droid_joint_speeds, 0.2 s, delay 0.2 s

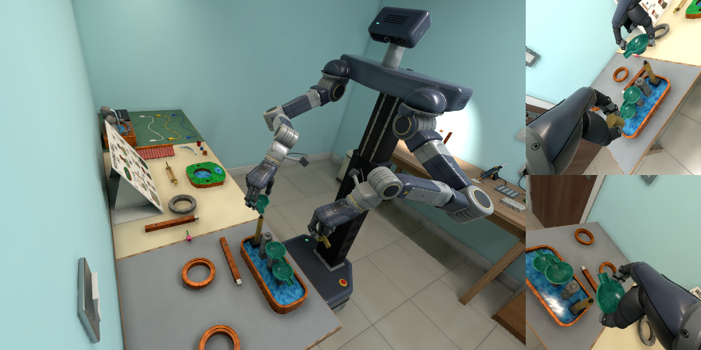R joints 0 64 -68 67 34 -69 42, 585 92 239, 0 0 -100, 94 35 0, 61, tips 15 7 124, 24 83 125, 6 83 125, -10 42 58, -22 41 52. L joints 79 63 -85 103 66 -63 -3, 484 299 247, 0 0 -100, -92 39 0, 16, tips 14 -30 124, 24 -60 126, 6 -62 125, -10 -43 56, -22 -42 51. Torso joints 692. Base. Camera 977 646 789, -48 -69 -55, -86 49 14

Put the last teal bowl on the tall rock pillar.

[-0.28, 0.00, 0.03, -0.38, 0.26, 0.34, -0.61, 0.52, 0.000, 0.000, 0.000, 0.000, 0.000, 0.000, 0.000, 0.000, 0.000, 0.000, 0.000, 0.000, 0.000, 0.000, 0.000, 0.00, 0.00, 0.00, 0.00, 0.00, 0.00, 0.00, 0.99, 0.000, 0.000, 0.000, 0.000, 0.000, 0.000, 0.000, 0.000, 0.000, 0.000, 0.000, 0.000, 0.000, 0.000, 0.000, -0.001, 0.000, 0.000, 0.00]
